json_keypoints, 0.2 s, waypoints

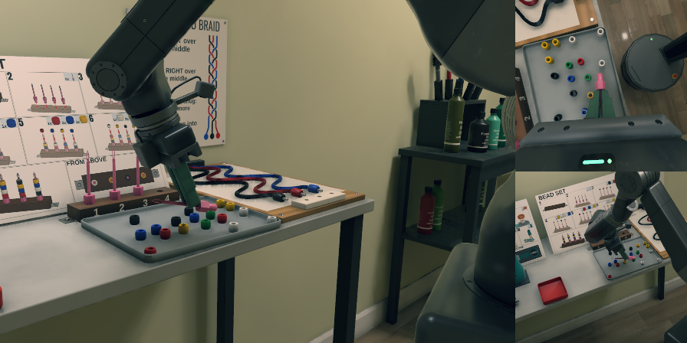R 548 -37 70, -19 -34 -92, -90 44 2, 4. Camera 96 579 272, 47 -86 -20, -88 -48 3
{"arm": {"points": [570.9, 4.2, 180.0, 558.5, -42.3, 69.4, 537.2, -31.8, 69.9]}}

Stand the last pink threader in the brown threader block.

{"arm": {"points": [586.2, -43.1, 203.9, 583.5, -65.2, 85.6, 565.4, -56.8, 86.1]}}
